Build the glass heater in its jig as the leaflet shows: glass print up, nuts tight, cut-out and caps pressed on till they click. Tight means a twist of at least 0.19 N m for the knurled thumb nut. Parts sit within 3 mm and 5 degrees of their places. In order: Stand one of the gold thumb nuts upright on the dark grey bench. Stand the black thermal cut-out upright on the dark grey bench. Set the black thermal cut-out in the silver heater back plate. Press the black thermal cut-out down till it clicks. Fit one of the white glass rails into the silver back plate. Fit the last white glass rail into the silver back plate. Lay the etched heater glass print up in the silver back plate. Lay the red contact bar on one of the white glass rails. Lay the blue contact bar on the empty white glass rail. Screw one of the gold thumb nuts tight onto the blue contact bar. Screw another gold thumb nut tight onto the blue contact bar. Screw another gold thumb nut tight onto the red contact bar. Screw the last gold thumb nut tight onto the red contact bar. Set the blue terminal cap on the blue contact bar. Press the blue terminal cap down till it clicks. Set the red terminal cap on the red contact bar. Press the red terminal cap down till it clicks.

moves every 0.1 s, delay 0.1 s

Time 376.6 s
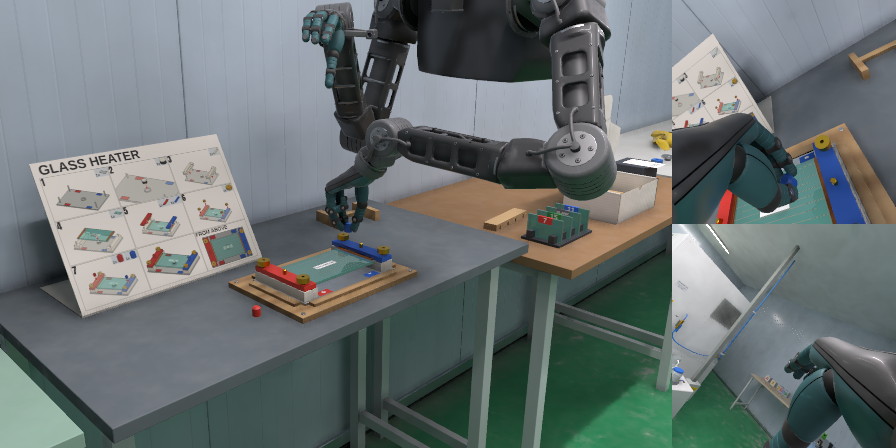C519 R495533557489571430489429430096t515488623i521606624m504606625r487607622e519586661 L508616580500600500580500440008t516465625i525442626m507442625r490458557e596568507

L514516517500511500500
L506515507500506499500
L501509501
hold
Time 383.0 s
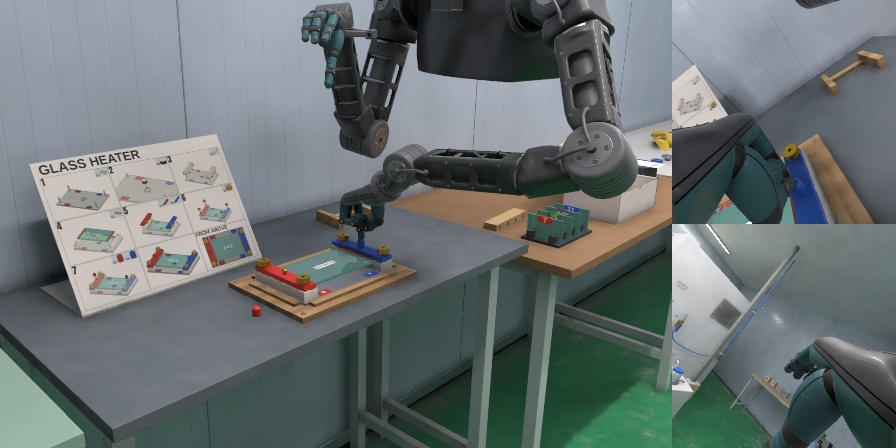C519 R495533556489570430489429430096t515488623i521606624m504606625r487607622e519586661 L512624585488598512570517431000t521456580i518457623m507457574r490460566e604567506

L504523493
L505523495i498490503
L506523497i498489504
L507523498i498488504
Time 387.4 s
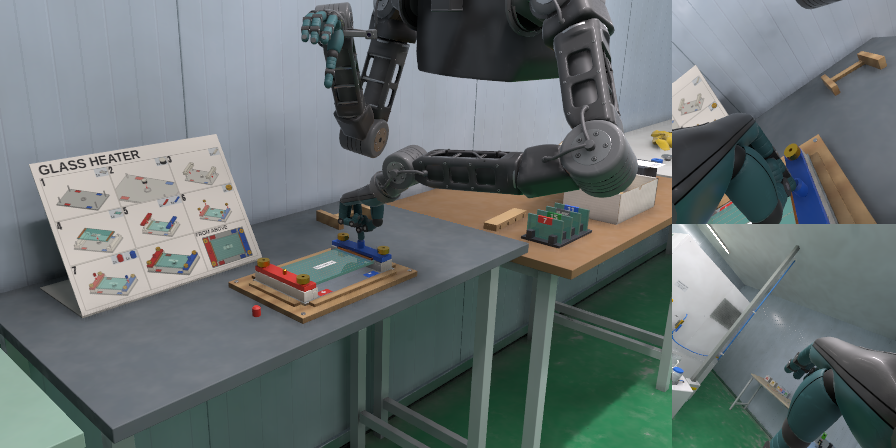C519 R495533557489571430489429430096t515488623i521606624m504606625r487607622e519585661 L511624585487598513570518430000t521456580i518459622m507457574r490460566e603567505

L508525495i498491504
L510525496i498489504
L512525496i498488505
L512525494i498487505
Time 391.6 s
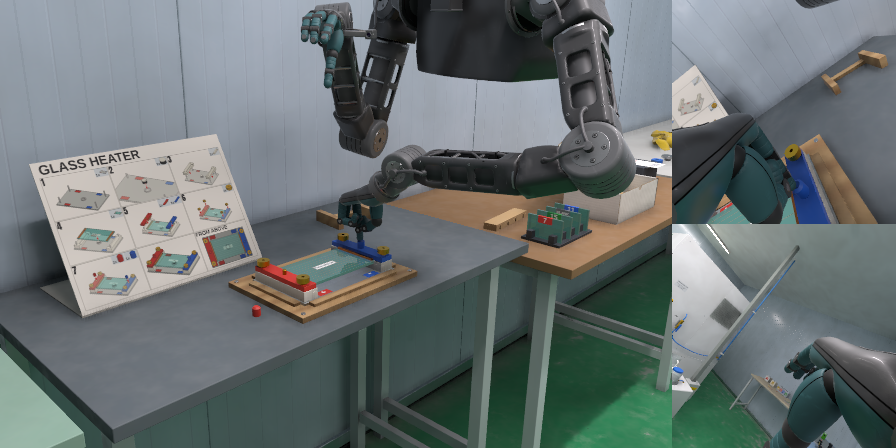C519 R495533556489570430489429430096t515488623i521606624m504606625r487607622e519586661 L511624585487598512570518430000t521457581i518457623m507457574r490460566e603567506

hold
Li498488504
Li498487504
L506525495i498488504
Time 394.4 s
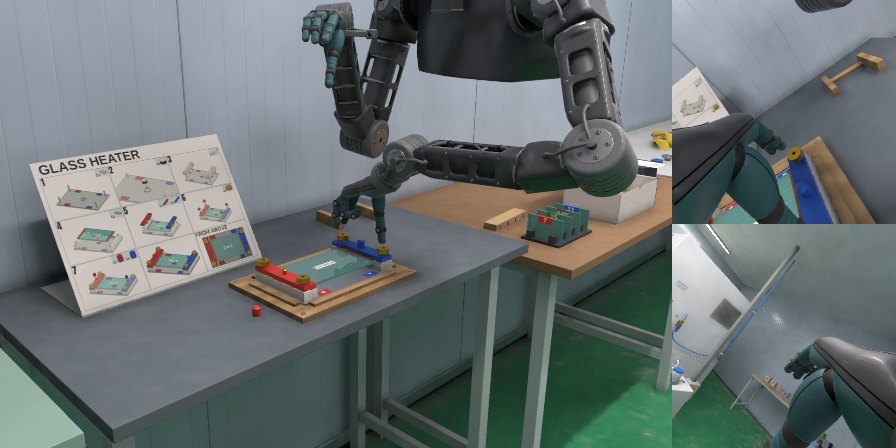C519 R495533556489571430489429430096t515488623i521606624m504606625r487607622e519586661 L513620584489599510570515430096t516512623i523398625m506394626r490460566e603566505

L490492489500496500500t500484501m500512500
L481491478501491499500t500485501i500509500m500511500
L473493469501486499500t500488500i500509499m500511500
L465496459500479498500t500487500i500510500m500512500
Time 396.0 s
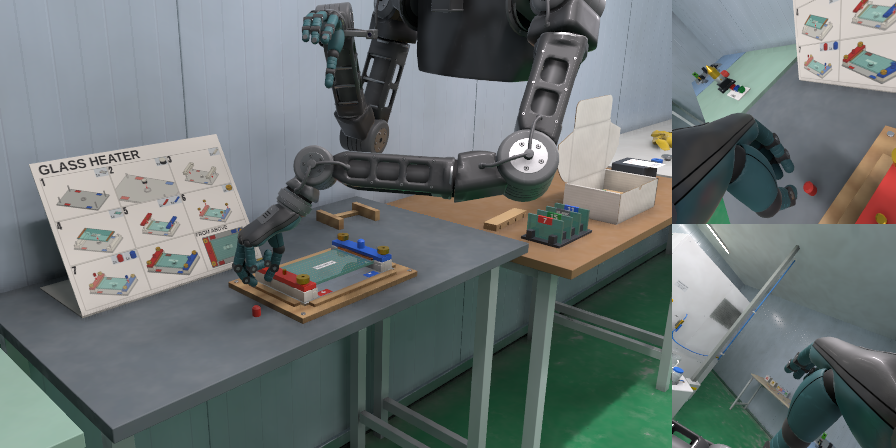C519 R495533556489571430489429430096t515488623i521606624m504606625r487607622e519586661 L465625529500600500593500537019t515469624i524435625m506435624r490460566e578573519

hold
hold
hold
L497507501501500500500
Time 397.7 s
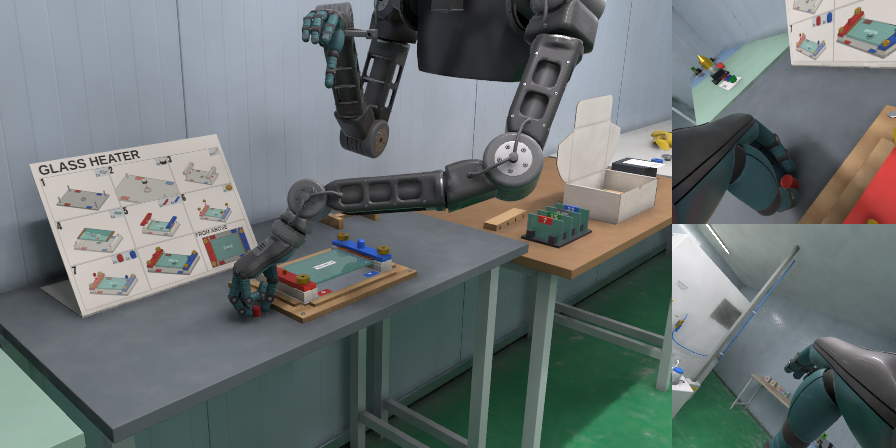C519 R495533556489570430489429430096t515488623i521606624m504606625r487607622e519586661 L462639529499600500592500538016t515468625i524437625m506437625r490460566e574574525

Lt500495500i500505500m500504500
Lt500495500i500505500m500504500
Lt500500499i499500499m500505500
Lt500496498i499502499m500501499
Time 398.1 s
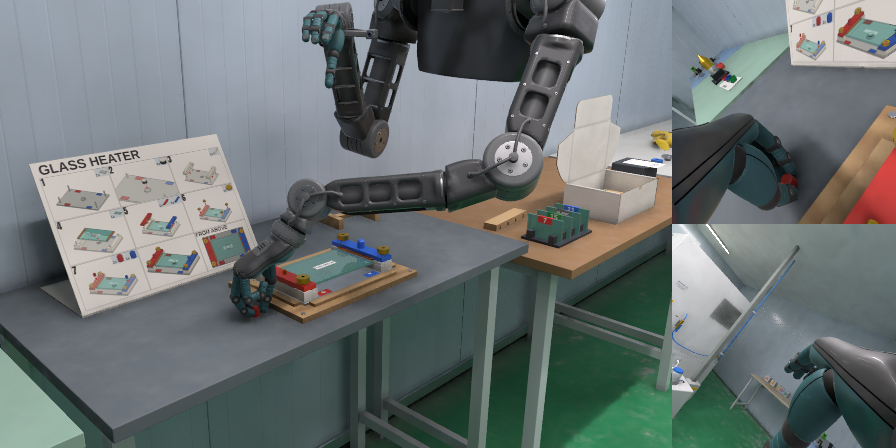C519 R495533556489570430489429430096t515488623i521606624m504606625r487607622e519586661 L462639529499600500592500538010t515465625i524441626m506440625r490460566e574574525

Lt501491497i499504499m500501499r500500498
Lt501492498m500500499r500500497
Lr500500497
Lm500502499r500500497
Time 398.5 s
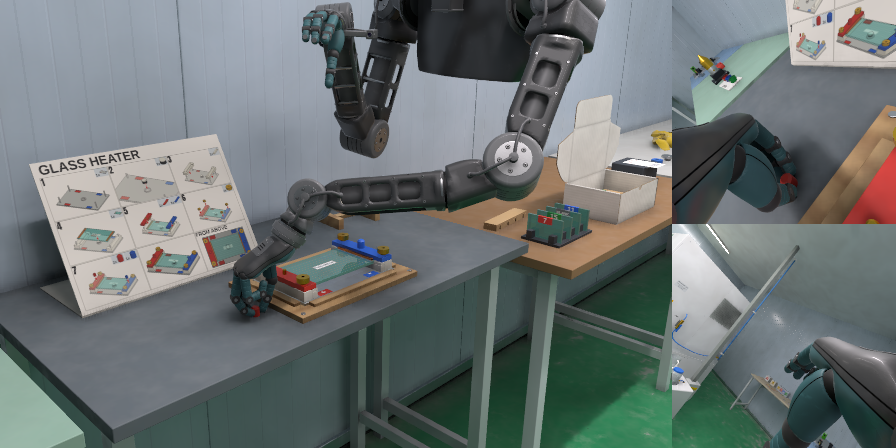C519 R495533556489571430489429430096t515488623i521606624m504606625r487607622e519586661 L462639529499600500592500538009t515464624i524440626m506440625r490460564e574574525

Lr500500497
L500497500
L500493500
L500487500r500499499
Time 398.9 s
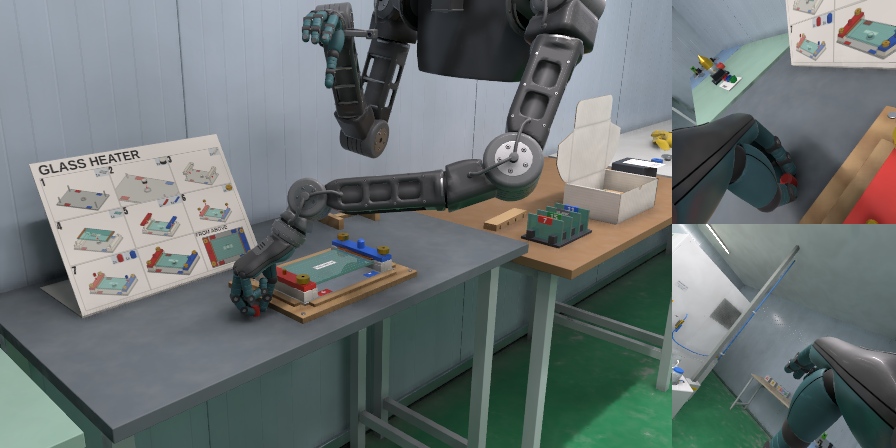C519 R495533557489571430489429430096t515488623i521606624m504606625r487607622e519586661 L462638529500600500592500539009t515464624i524441626m506440625r490460561e574574525

L500479501r500499499
L502467504500499500500m500503499r500499499e503495490
L505457509r500499499e504496489
L514458524500498499500i499505498r500499499e508501495
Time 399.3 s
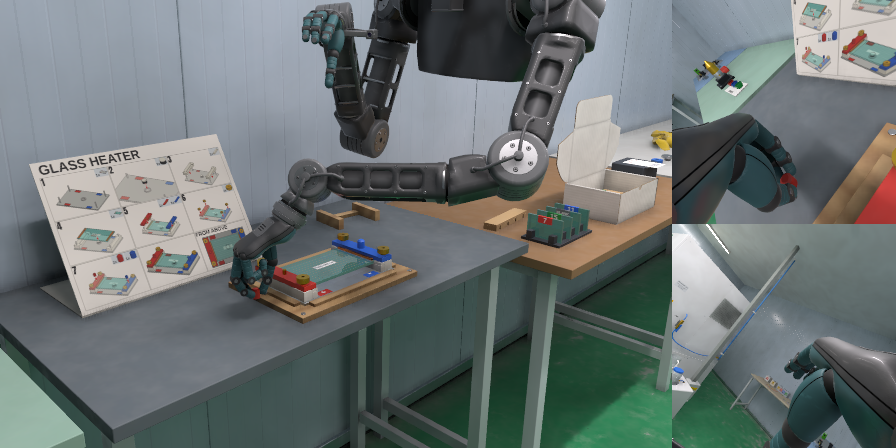C519 R495533557489570430489429430096t515488623i521606624m504606625r487607622e519585661 L463628530499600500592501539009t515464624i524441626m506440625r490459560e575573523

L523467540500498499500t501493498
L526486546500498500500t501492498r500500499
L523502540r500500499
L515513525500499499500r500500499
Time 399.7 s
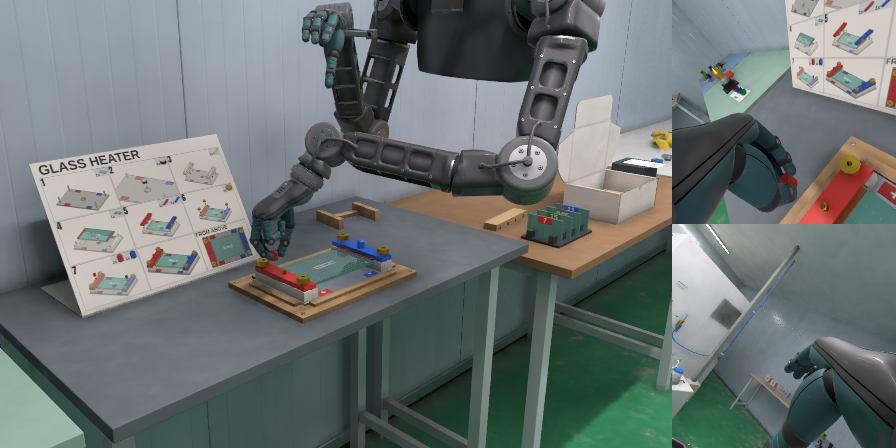C519 R495533557489571430489429430096t515488623i521606624m504606625r487607622e519586661 L471618545499600500591501542008t515464624i524441625m506441625r490458559e580576523

L506515512
L501511503
hold
hold
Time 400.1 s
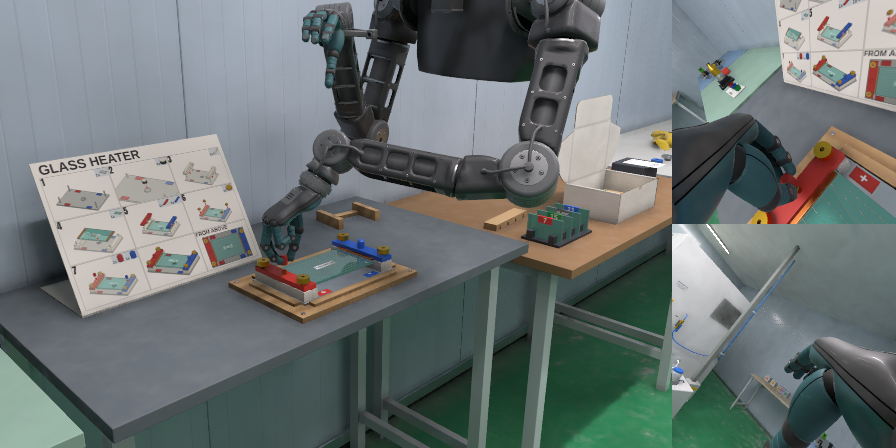C519 R495533556489571430489429430096t515488623i521606624m504606625r487607622e519586661 L474622550500600500591500542008t515464624i524441625m506441625r490458558e582578527

hold
hold
hold
L500499499
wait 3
L501506500500500501500
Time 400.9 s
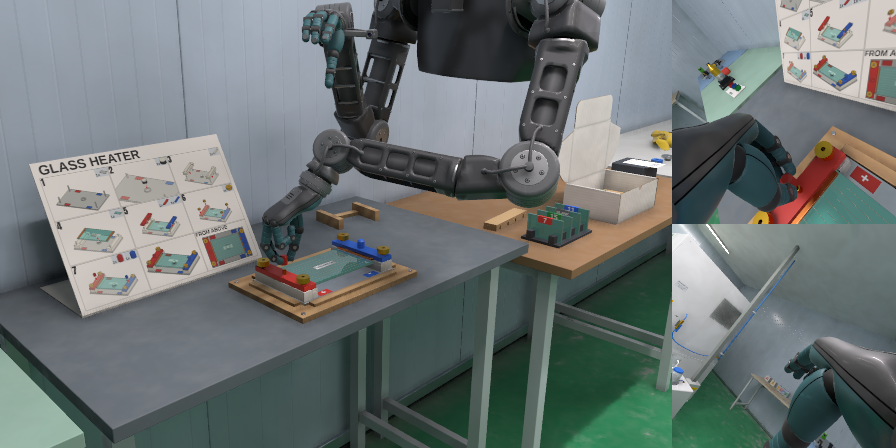C519 R495533556489571430489429430096t515488623i521606624m504606625r487607622e519586661 L474622550500600500591500542008t515464624i524441625m506441625r490458558e582578526

L501511500
L502514500
L500511500
L500507500
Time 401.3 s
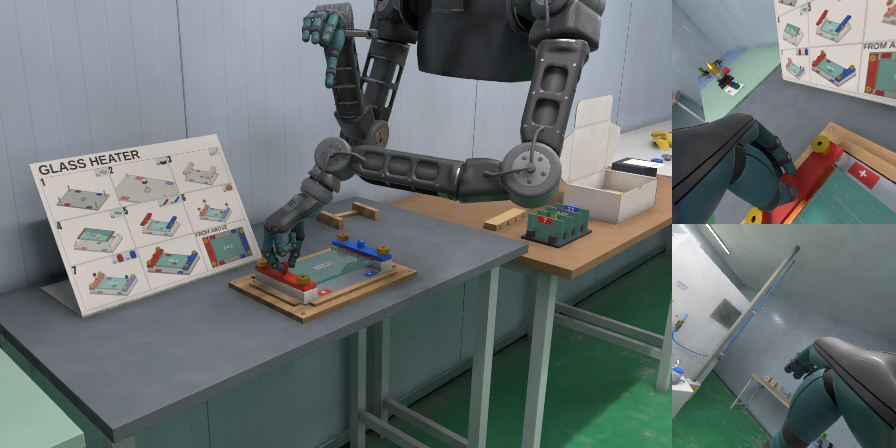C519 R495533557489571430489429430096t515488623i521606624m504606625r487607622e519586661 L474626550499600500591501542008t515464624i524441625m506441625r490458558e583579527

hold
hold
Lt501494498i499503499
Lt500498500i500501500m500501500
Lt500501500i500499500m500499500
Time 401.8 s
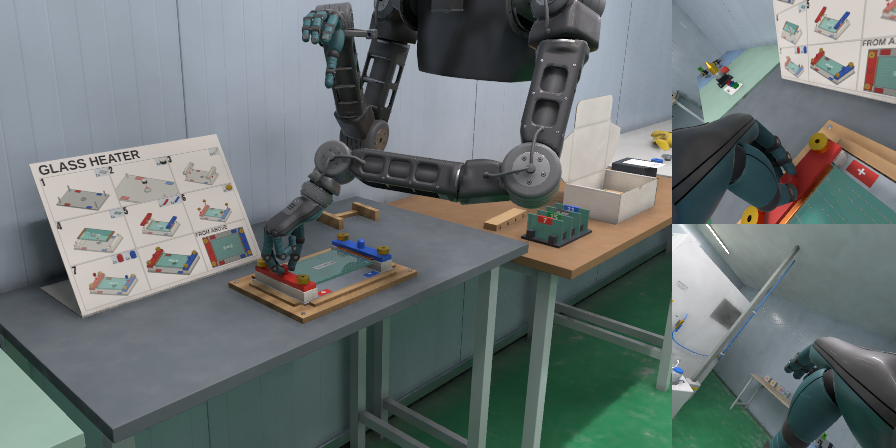C519 R495533557489571430489429430096t515488623i521606624m504606625r487607622e519586661 L474627550499600500591501542009t515465625i524441626m506441625r490458558e583579527

Lt500503500i500497500m500497500
Lt500504500i500496500m500495500
hold
Lt500503500m500499500r500501502
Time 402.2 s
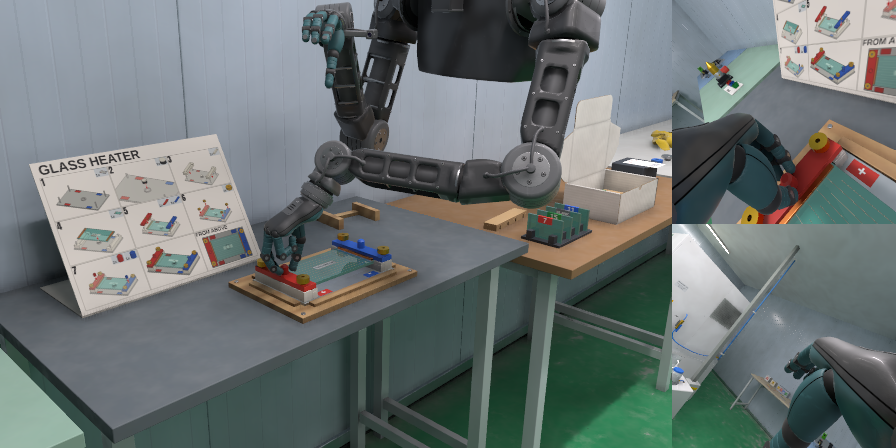C519 R495533556489571430489429430096t515488623i521606624m504606625r487607622e519586661 L474627550499600500591501542016t515468625i524437626m506437625r490458558e583579527

Lr500501505
L500499500500500501500r500501506
L502493500498500504500r500501505
L503486500497500507500r500501503
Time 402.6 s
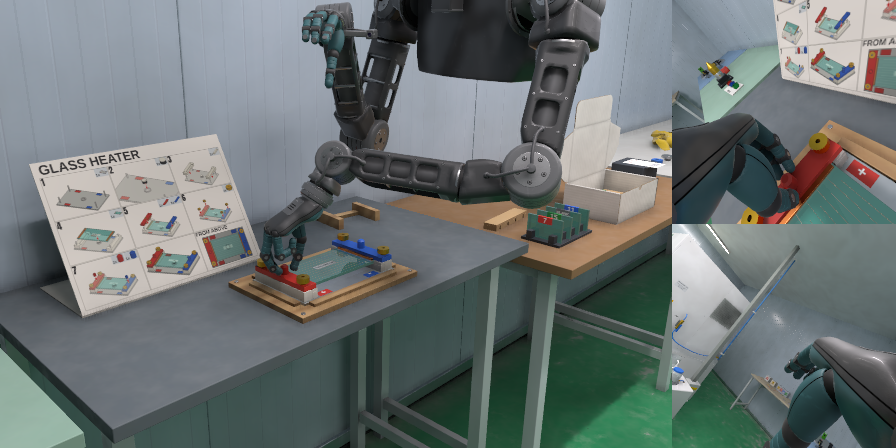C519 R495533556489571430489429430096t515488623i521606624m504606625r487607622e519586661 L474627549498600500591502542019t515470625i524436626m506437625r490459563e584579527

L504483500496500509500r500500502e512499493
L503484499496500508500r500500501
L502491499497500505500
L501497500
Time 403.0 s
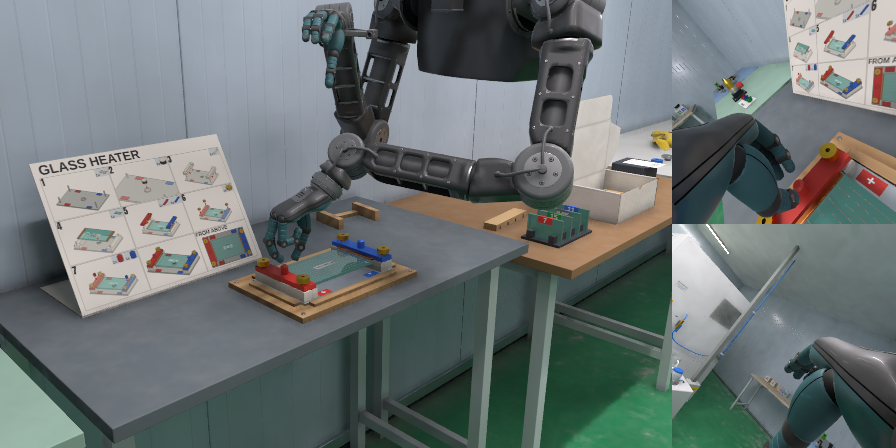C519 R495533556489570430489429430096t515488623i521606624m504606625r487607622e519586661 L475620549487599494590514542019t515470625i524436626m506437625r490460566e588579525

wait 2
Lt501500500
Lt515493499i501487501m500494502r500500502
Lt539477491i502461497m500471506r500501516
Lt548459476i502441487m500440498r497475547
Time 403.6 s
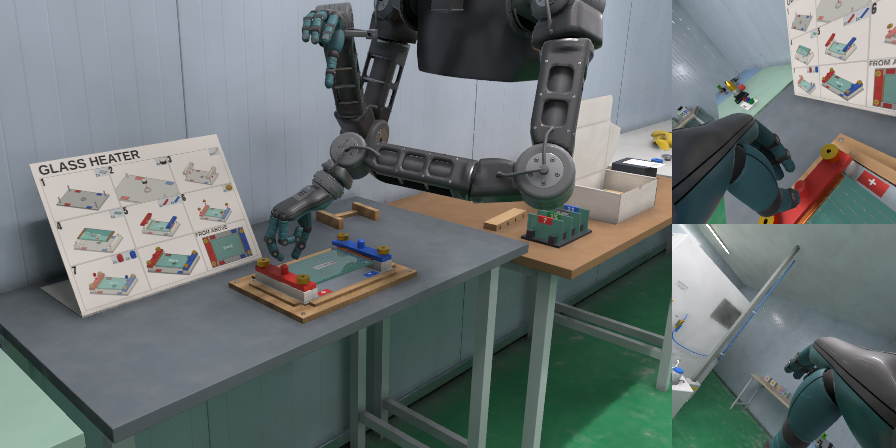C519 R495533556489571430489429430096t515488623i521606624m504606625r487607622e519586661 L476620549487599494590515542019t519469625i525433626m506436625r490460566e589579525

Lt534447462i501438472m498430484r493424547
Lt503446456i500465480m498444474r493403517
Lt493466470i500484487r496421483
Lt491484486i500494494m499492493r500472486
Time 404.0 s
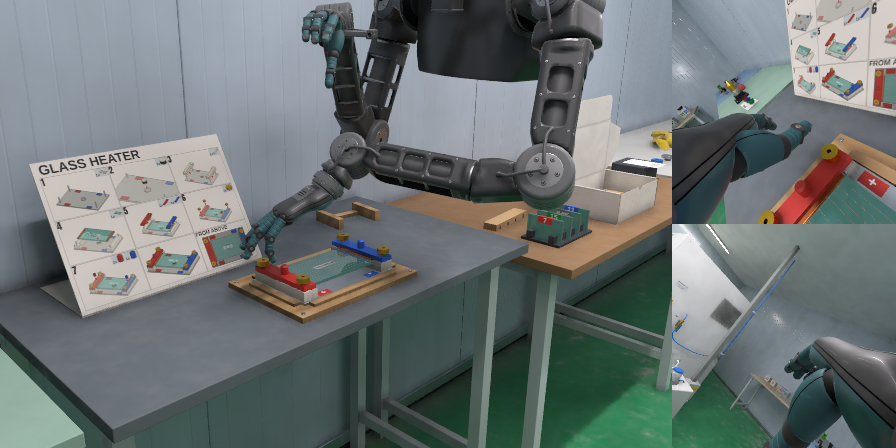C519 R495533556489571430489429430096t515488623i521606624m504606625r487607622e519586661 L476620549487599494590515542036t569413588i527364605m505360615r484392620e589579525

Lt495498500i497506506m499508506r500494495
Lt497513510i491537524m499546520r501524514
Lt489528514i491572527m500588502r503567512
Lt479541509i495577514m502590464r506592478
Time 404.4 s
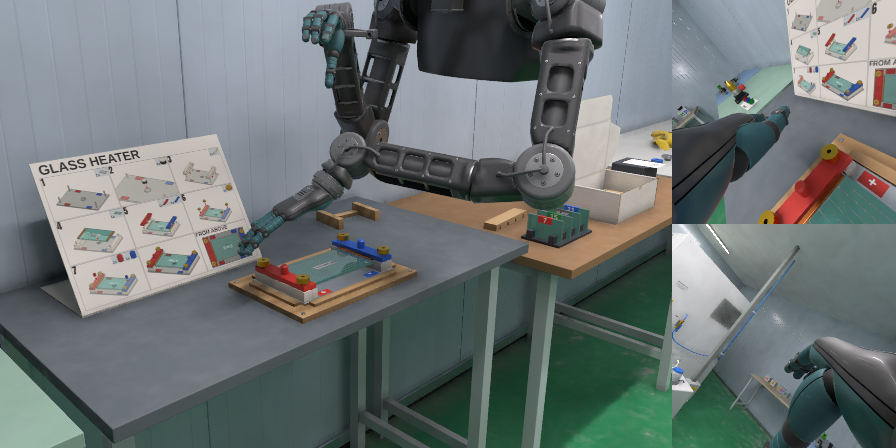C519 R495533556489571430489429430096t515488623i521606624m504606625r487607622e519586661 L476620549487599494590515542016t557401579i523371611m504367618r483367608e589579525

Lt468543496i499555500m503555453r506570452
Lt476529493i501524496r503530455
Lt487516495i500509498r501505480
Lt495504497m500501494r501501493
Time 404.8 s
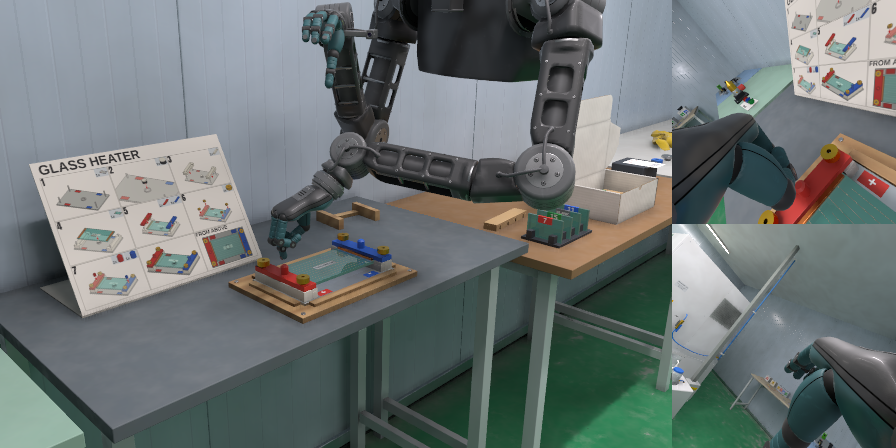C519 R495533556489571430489429430096t515488623i521606624m504606625r487607622e519586661 L476620549487599494590515542000t525451582i517448626m506456580r490460572e589579525

Lt498502499i500504499m500500495r500499496
L500503500t498502499i500502499
L500506501
L500507501r500500499
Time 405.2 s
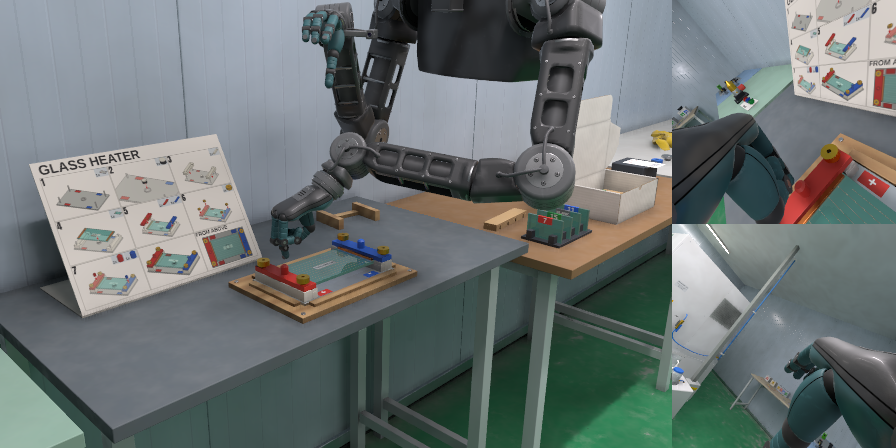C519 R495533556489570430489429430096t515488623i521606624m504606625r487607622e519586661 L476621549487599494590515542000t522455580i517453624m506456574r490460567e589579525

L500506500i500501500
L500506500i500502500
L500507500i500501500
L501508501i500499500
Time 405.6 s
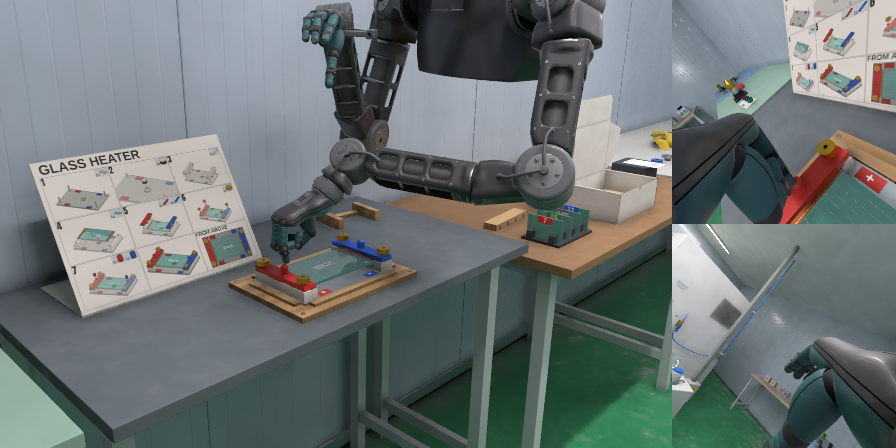C519 R495533556489571430489429430096t515488623i521606624m504606625r487607622e519586661 L476623549487599494590515542000t522455580i517453624m506456574r490460566e589579526

L502511501
L504514501
L504517501i500497501
L505519502
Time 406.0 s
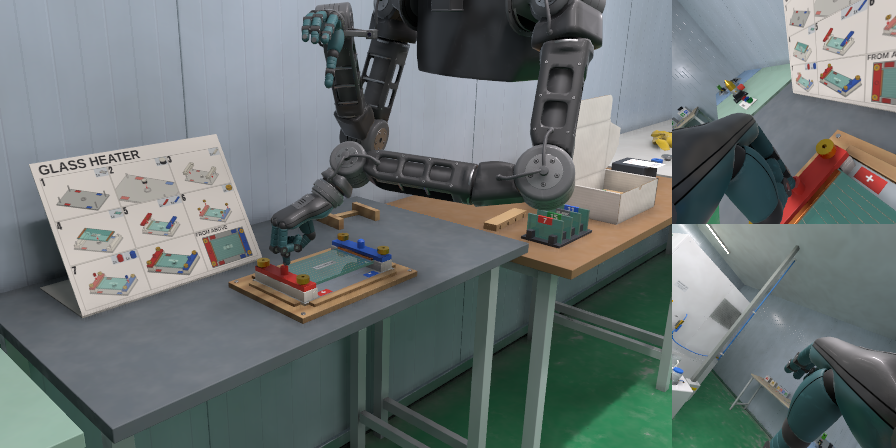C519 R495533556489570430489429430096t515488623i521606624m504606625r487607622e519585661 L475624549485599494589516542000t521456580i518456623m506456574r490460566e589579526

L506521502i499496502
L507522502501500497500i499494502
L508522500i499494502
L508522502i498491503
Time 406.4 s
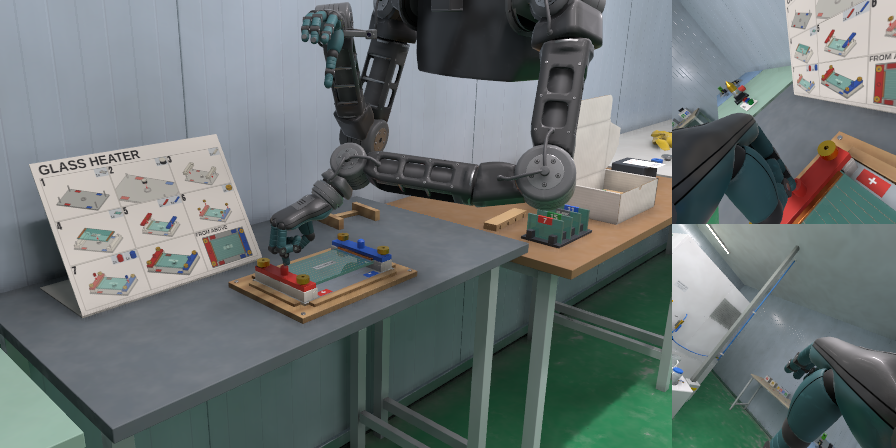C519 R495533556489570430489429431096t515488623i521606624m504606625r487607622e519585661 L474624548484599494589517542000t521456580i518459622m506456574r490460566e590580526

L507522504i498490504
L507522507i498488504
L508522508
L509522507
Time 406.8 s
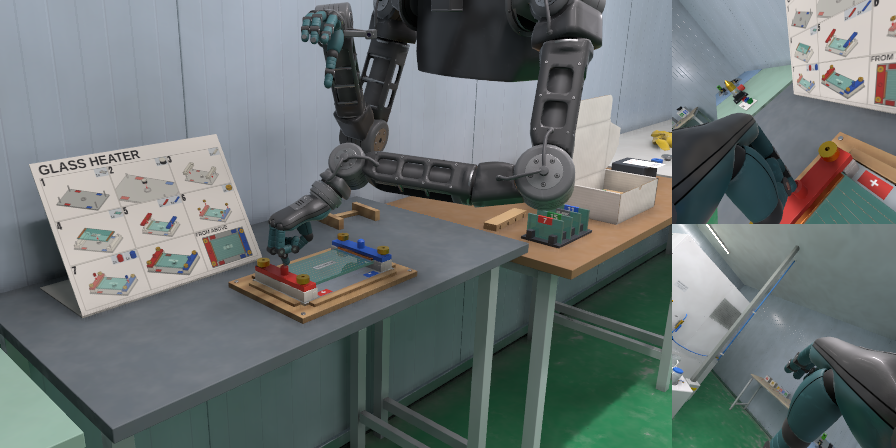C519 R495533556489570430489429431096t515488623i521606624m504606625r487607622e519586661 L474624548484599495589516542000t521456580i519460621m506456574r490460566e589580526

L509523505i497484505
Li497483505
hold
hold
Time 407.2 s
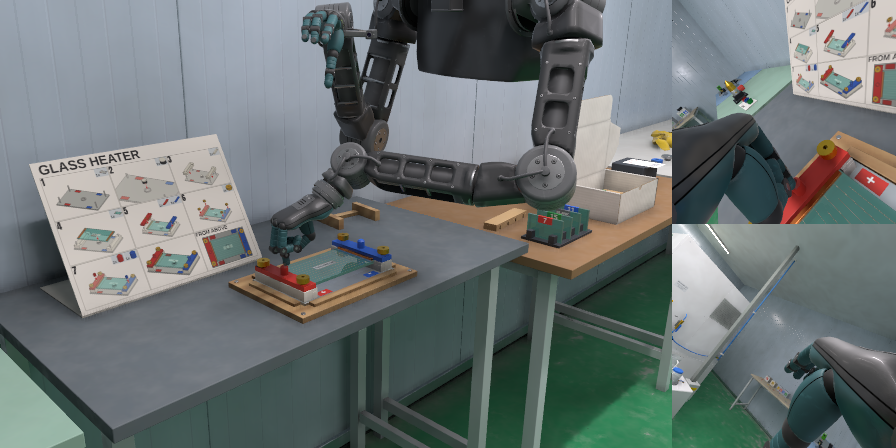C519 R495533556489570430489429431096t515488623i521606624m504606625r487607622e519586661 L475624549484599495589517542000t521456580i518457623m506456574r490460566e590580526

L505516502
L504509502
L502502501i497484504
L501495500
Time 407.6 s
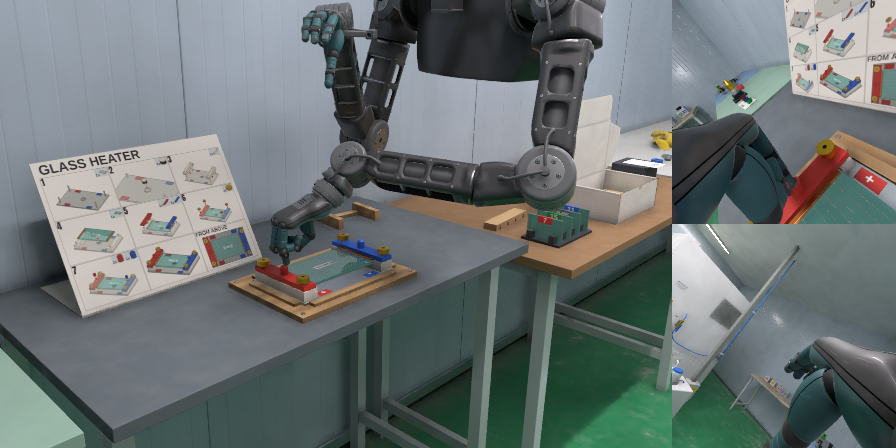C519 R495533556489570430489429430096t515488623i521606624m504606625r487607622e519586661 L475624549485599495590515542000t521456580i518454624m506456574r490460566e590580526

L499490499i498486503
L499488499i500501500e498496495
L500493500i501507498
Li501509498
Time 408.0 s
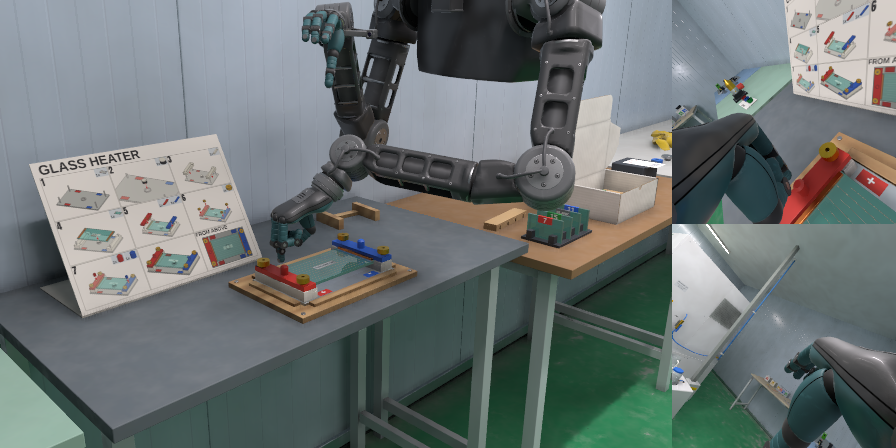C519 R495532557489570430489429430096t515488623i521606624m504606625r487607622e519586661 L475621549487599495590514542000t521456580i516442627m506456574r490460566e589579526

Li501506498
L500500500
hold
L501503500i500502500
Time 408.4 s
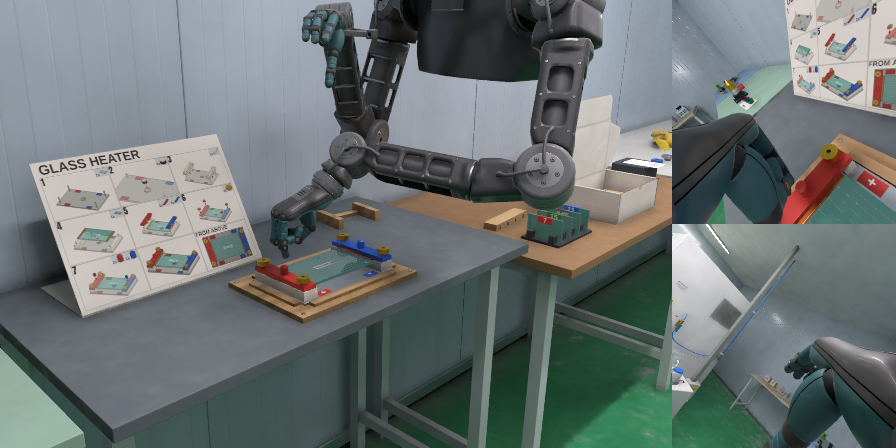C519 R495532556489570430489429430096t515488623i521606624m504606625r487607622e519585661 L476620549487599495590514542000t521456580i517452624m506456574r490460566e589579525

L502506501
L502508501
L501507500i500499500
L500507500
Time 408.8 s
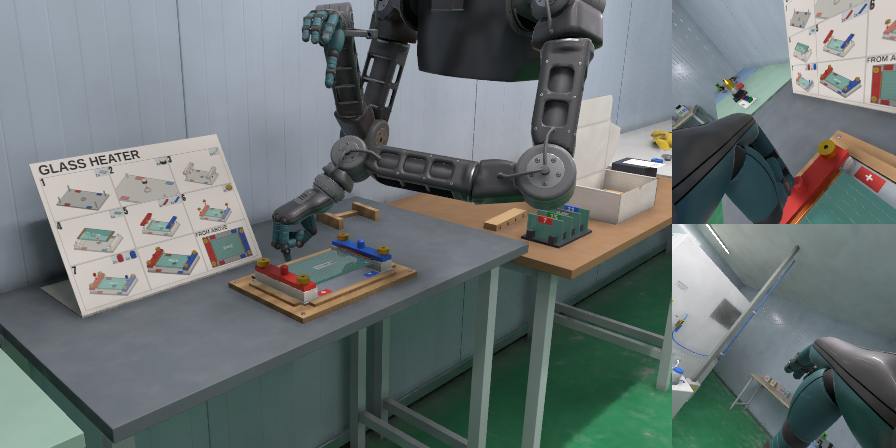C519 R495533557489571430489429430096t515488623i521606624m504606625r487607622e519585661 L476622549487599495590514542000t521456580i517453624m506456574r490460566e589579525

L500507500
L501508501
L502510501i499496502
L503514501
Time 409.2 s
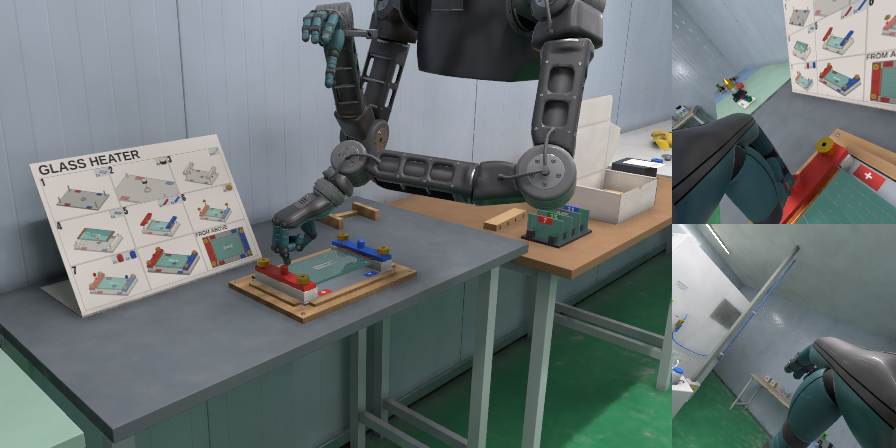C519 R495532556489570430489429430096t515488623i521606624m504606625r487607622e519585661 L476624549486599495590515542000t521456580i518454624m506456574r490460566e590579526

L504518502i499496502
L505521503i499497501
L507524503i499495502
L508524502i499495502
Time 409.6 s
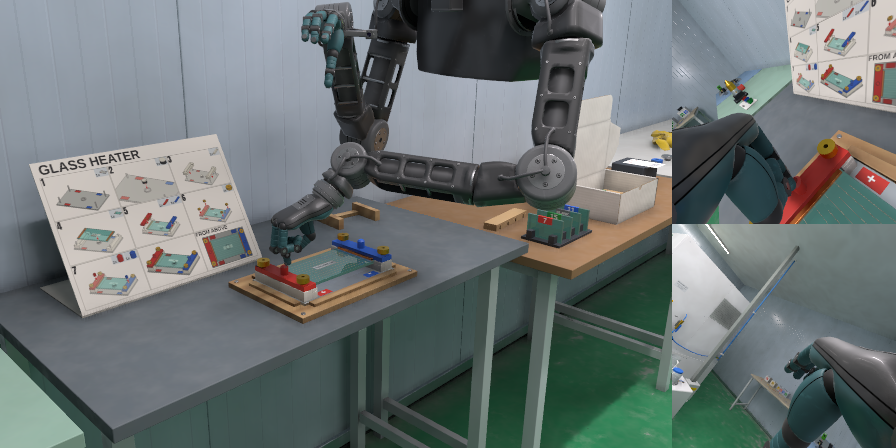C519 R495532556489570430489429431096t515488623i521606624m504606625r487607622e519585661 L475624549484599495589516542000t521456580i518458622m506456574r490460566e590579526

L508524501
L507524502i499493502
L507524504i498491503
L507524507i498490504
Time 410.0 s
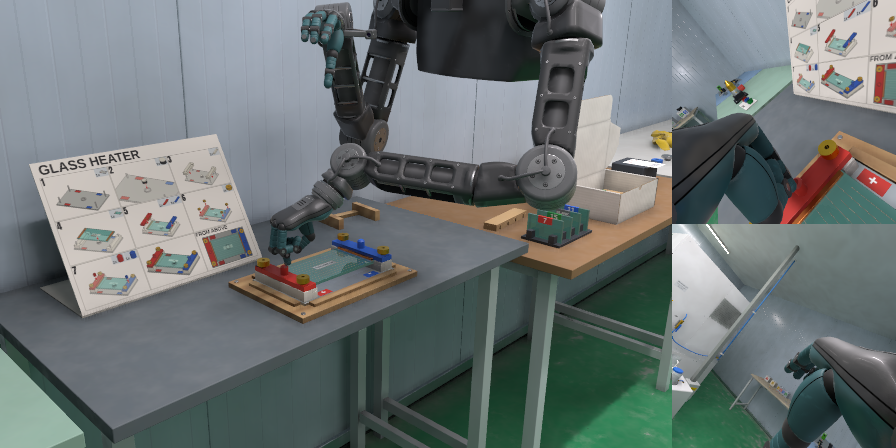C519 R495533556489570430489429430096t515488623i521606624m504606625r487607622e519585661 L475624548484599495589516542000t521457581i519460621m506456574r490460566e590580526

L507524508i498489504
L508524507i498488504
L510525506
L510525505i498486505
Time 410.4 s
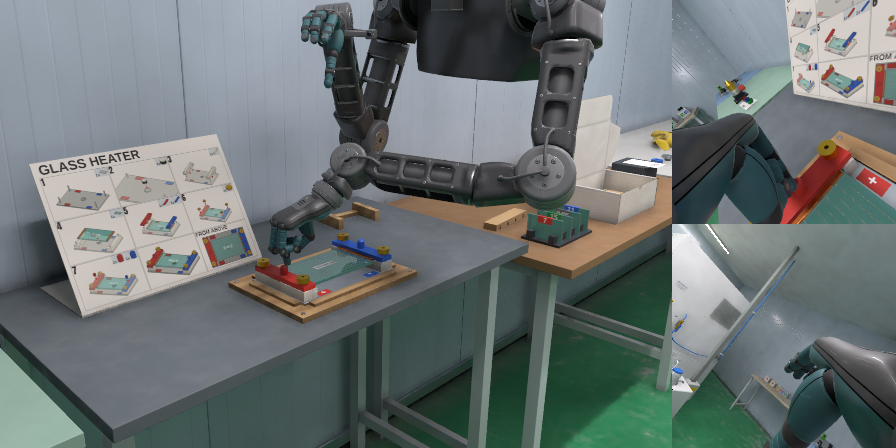C519 R495532556489570430489429431096t515488623i521606624m504606625r487607622e519585661 L475624548484599495589517542000t521457580i518459622m506456574r490460566e590580527

Li498486504
Li498486504
Li497485504
L508524502i497485504
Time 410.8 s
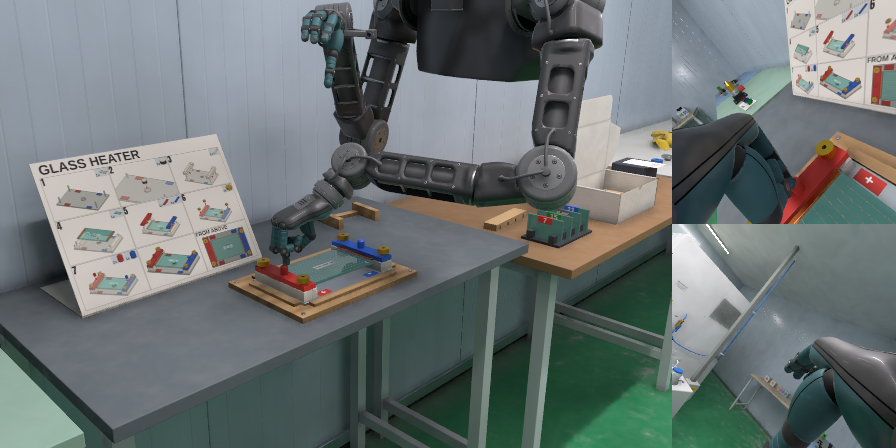C519 R495533556489570430489429430096t515488623i521606624m504606625r487607622e519585661 L475624549484599495589517542000t521457581i518456623m506456574r490460566e590580527

L507517501i498486504
L505508500i498486504
L504501499i497484504
L502495498e496497495
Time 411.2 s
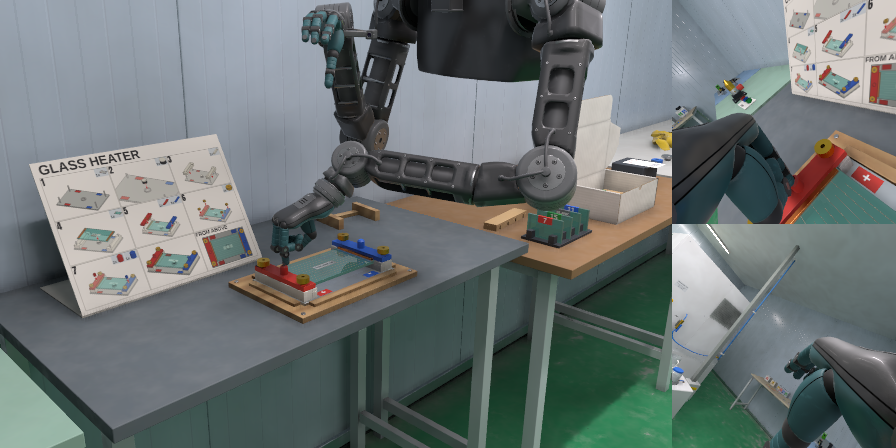C519 R495533557489571430489429430096t515488623i521606624m504606625r487607622e519586661 L476624550486599495590515542000t521456580i517449626m506456574r490460566e590580526

L499490497499500499500i498488502
L497488498i500502500
L498493500i501508498
Li501509498
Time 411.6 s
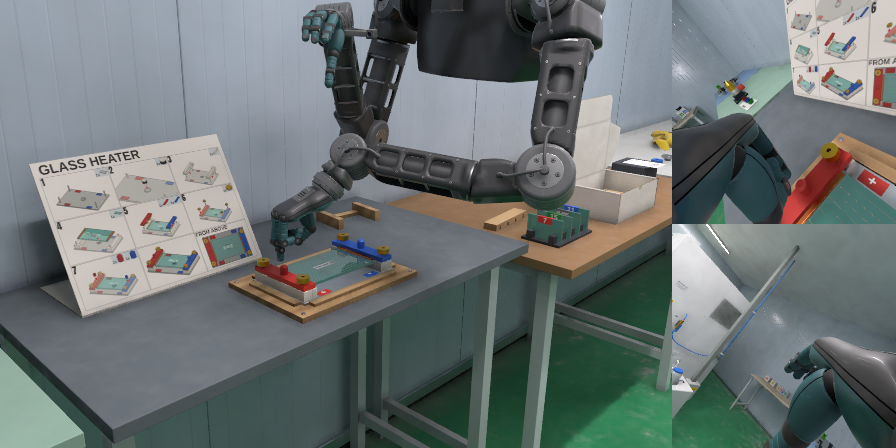C519 R495532556489570430489429430096t515488623i521606624m504606625r487607622e519586660 L476620549487599494590514542000t521456580i515442627m506456574r490460566e589579525

L500500500
Li501505499
L500501500i501504499
L501504500
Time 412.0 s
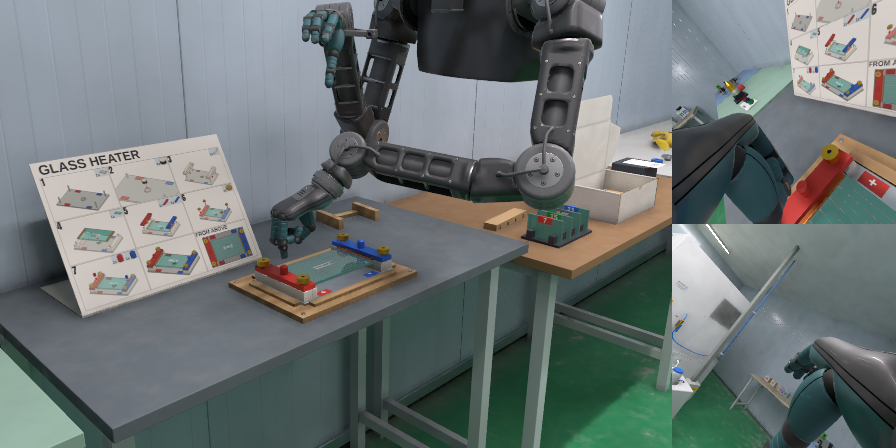C519 R495532556489570430489429430096t515488623i521606624m504606625r487607622e519586661 L475620549487599494590514542000t521456580i517450625m506456574r490460566e589579525

L501506499
L500507499
L500507499
L500507500
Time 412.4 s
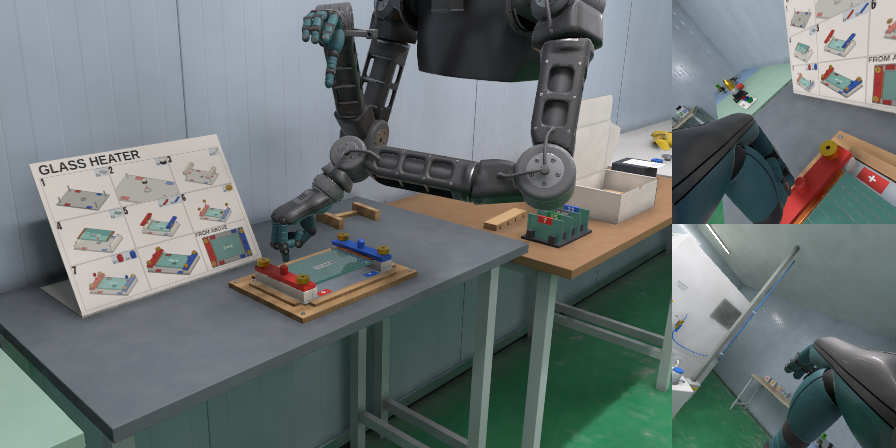C519 R495533556489571430489429430096t515488623i521606624m504606625r487607622e519586661 L476622549487599494590514542000t521456580i517452625m506456574r490460566e589579525

L500508500
L500509500
L501510501
L503514502
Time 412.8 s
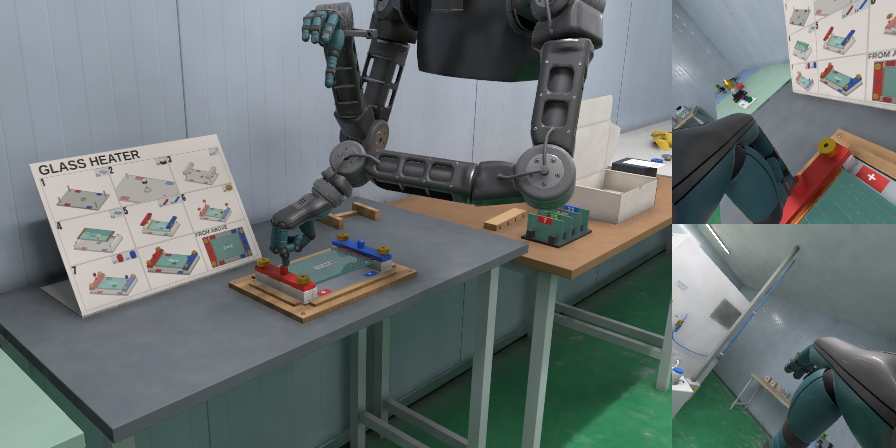C519 R495532556489570430489429430096t515488623i521606624m504606625r487607622e519586661 L475624548486599494590515542000t521456580i518454624m506456574r490460566e589579526

L505517503i499497501
L506521503i499496501
L507525503i499495502
L508525502i499495502
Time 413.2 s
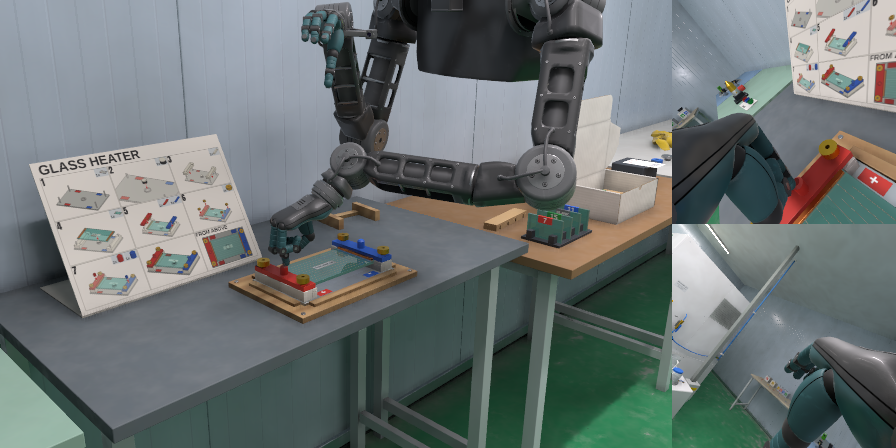C519 R495532556489570430489429431096t515488623i521606624m504606625r487607622e519585661 L475624548484599494589517542000t521456580i518457623m506456574r490460566e590579526

L508525501i498491503
L508525502
L507525504i498491503
L507525507i498488504
